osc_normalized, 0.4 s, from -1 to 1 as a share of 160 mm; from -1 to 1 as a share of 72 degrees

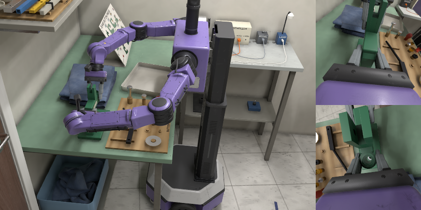R 481 285 141, -1 50 -87, 100 2 0, 42. L 479 391 131, 2 -92 -40, -100 -2 0, 41. Base. Camera 75 1557 1027, 7 -81 -58, -99 -10 3

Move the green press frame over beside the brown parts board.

[0.003, -0.007, -0.007, -0.001, 0.000, -0.006, 0.32, 0.004, -0.006, -0.014, 0.004, -0.001, 0.000, 0.36, 0.000, 0.000, 0.000]
